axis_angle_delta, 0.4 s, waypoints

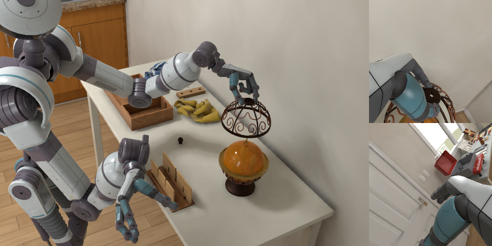R 490 -588 478, 69 -68 -25, -70 -72 0, 119, tips 21 -14 152, 30 130 154, 6 130 155. L 824 68 443, 28 -68 -68, -92 -39 0, 22, tips 22 -30 153, 22 -89 155, 9 -56 78. Base. Camera 558 -1369 1379, 1 80 -59, 100 1 2

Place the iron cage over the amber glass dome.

right position: 0.0 0.0 0.0; rotation: -0.09 -0.67 0.74 0.1
left position: 0.6 -3.0 -4.6; rotation: -0.03 0.04 1.00 1.7; gripper: 0.7; thumb: 0.3 -2.0 -0.5; index: 0.3 2.0 -0.5; middle: 0.0 0.0 0.0
base: 0.0 0.0 0.0
